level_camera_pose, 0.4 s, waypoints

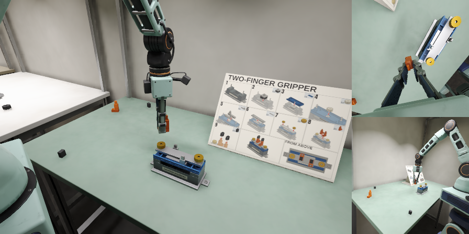R -47 335 563, 0 100 -1, 24 -1 -97, 17. Base. Camera 460, 1 47 88, 100 -1 0
R488584391500600499524499403017 B500500500

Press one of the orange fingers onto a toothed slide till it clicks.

R500578374500600499564499423008
